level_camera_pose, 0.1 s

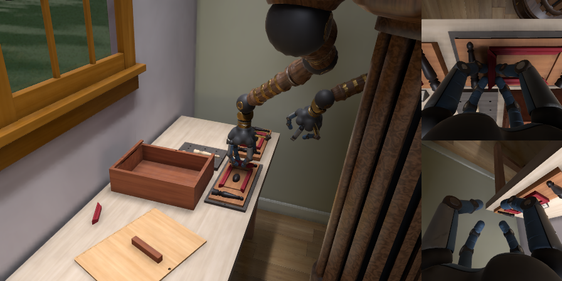R 465 724 1517, -14 82 56, -81 -41 41, 60, tips 0 -40 179, 40 0 179, 0 40 179, -39 0 179. L 174 803 1340, 1 100 -1, 44 -1 -90, 27, tips 0 24 178, 24 0 179, 1 -23 179, -23 1 179. Base. Camera 867, 2 46 89, 100 -5 0
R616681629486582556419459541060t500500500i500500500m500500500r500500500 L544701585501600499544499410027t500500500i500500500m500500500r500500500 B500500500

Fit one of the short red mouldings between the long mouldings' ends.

R616681629487582556419459541060r499500501 L543702585502600505545503411012t500497499i497503499m496504498r505496498
